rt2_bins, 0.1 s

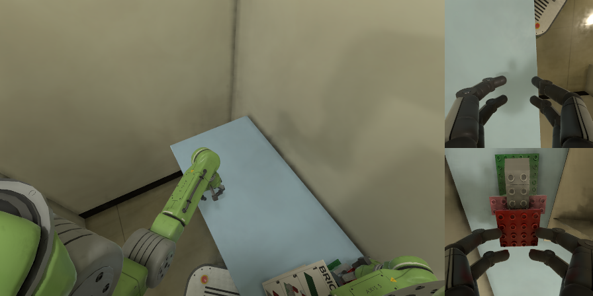R 227 -419 113, 7 6 -100, -59 81 1, 47, tips 18 -32 131, 18 31 131, -18 23 129, -18 -23 129. L 433 125 127, 0 0 -100, -49 87 0, 40, tips 19 28 146, 18 -28 146, -18 -27 146, -18 28 146. Base. Camera 103 12 936, 57 10 -81, 17 -99 0

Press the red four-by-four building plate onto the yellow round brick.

0 128 128 128 128 128 128 190 128 128 128 128 128 128 128 128 128 128 128 128 128 128 128 128 128 128 175 128 128 128 128 128 128 128 128 128 128 128 128 128 128 128
